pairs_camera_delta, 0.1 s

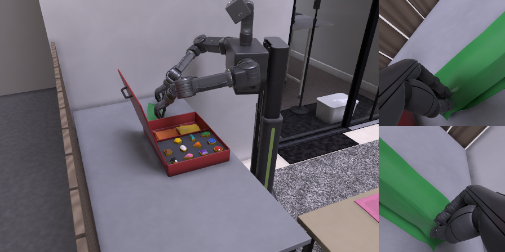R -188 -159 2091, 0 86 51, -100 4 -8, 0, tips 12 29 106, 17 40 105, 4 42 106, -11 39 103, -24 40 92. L -171 -57 1914, 0 86 50, 100 -4 7, 0, tips 13 -30 105, 20 -40 105, 3 -43 106, -11 -39 103, -23 -40 92. Base. Camera 951, -2 -86 -51

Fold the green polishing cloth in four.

R: position x=-9 y=-8 z=-5 rotation rx=+0.0 ry=-0.2 rz=+0.0 thumb thumb_x=+2 thumb_y=+19 thumb_z=-7 index index_x=-1 index_y=-10 index_z=-4 middle middle_x=+0 middle_y=-7 middle_z=-4 ring ring_x=+0 ring_y=+0 ring_z=+0 little little_x=+0 little_y=+1 little_z=+0 | L: position x=-9 y=-7 z=-5 rotation rx=+0.0 ry=-0.1 rz=+0.0 thumb thumb_x=+1 thumb_y=-19 thumb_z=-7 index index_x=-3 index_y=+9 index_z=-4 middle middle_x=+1 middle_y=+6 middle_z=-3 ring ring_x=+0 ring_y=+0 ring_z=+0 little little_x=+0 little_y=+0 little_z=+0 | base forward=+0 left=+0 turn_left=+0.0
